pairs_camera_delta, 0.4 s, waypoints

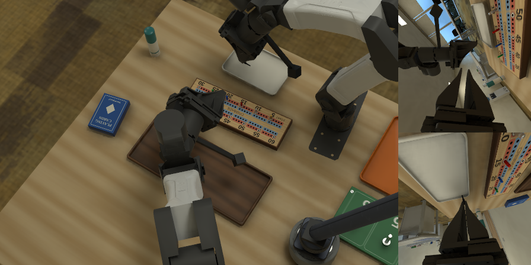R 102 -169 1427, -41 24 88, -49 76 -43, 3. L 45 -76 1313, 33 -79 52, -59 27 77, 13. Camera 2055, -9 -44 -89

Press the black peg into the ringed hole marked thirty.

R: position x=-44 y=+33 z=-68 rotation rx=-5.8 ry=-19.3 rz=+18.5 grip=-3 | L: position x=+0 y=+0 z=+0 rotation rx=+0.4 ry=-0.6 rz=+0.2
